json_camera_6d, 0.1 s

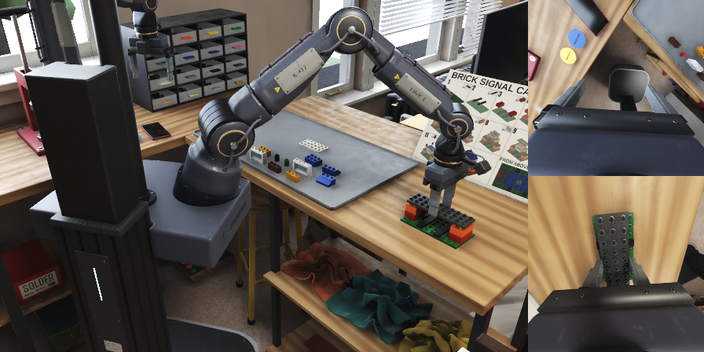R 431 75 1166, 3 88 48, -78 32 -54, 47. L -348 -315 1496, 2 88 48, 96 12 -27, 110. Base. Camera 700, -3 -88 -48
{"right": {"position": [0.431, 0.075, 1.166], "rotation": [0.623, 0.359, -0.695, -0.782, 0.316, -0.538], "gripper": 0.047}, "left": {"position": [-0.348, -0.315, 1.496], "rotation": [0.292, -0.463, 0.837, 0.956, 0.119, -0.267], "gripper": 0.110}, "base": [0.000, 0.000, 0.000]}

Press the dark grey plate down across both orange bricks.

{"right": {"position": [0.430, 0.077, 1.167], "rotation": [0.622, 0.359, -0.695, -0.782, 0.315, -0.537], "gripper": 0.037}, "left": {"position": [-0.348, -0.315, 1.496], "rotation": [0.292, -0.464, 0.836, 0.956, 0.118, -0.268], "gripper": 0.110}, "base": [0.000, 0.000, 0.000]}
